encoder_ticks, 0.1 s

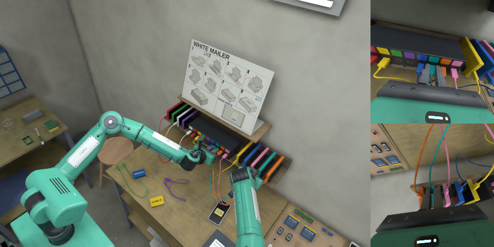R joints 122 45 -121 91 -99 52 -130, 762 -307 279, 66 1 -75, -2 100 0, 7. L joints 117 0 -123 81 50 -59 -75, 781 -67 274, 91 1 -41, 1 -100 0, 15. Torso joints 532. Base. Camera 71 -541 1256, 52 50 -69, 69 -73 -1
3435,2564,667,3087,925,2640,568,7,3379,2051,645,2974,2615,1376,1193,15,532,0,0,2048

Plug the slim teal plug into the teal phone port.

3426,2554,670,3065,933,2637,556,0,3372,2048,642,2958,2605,1386,1193,0,532,0,0,2048
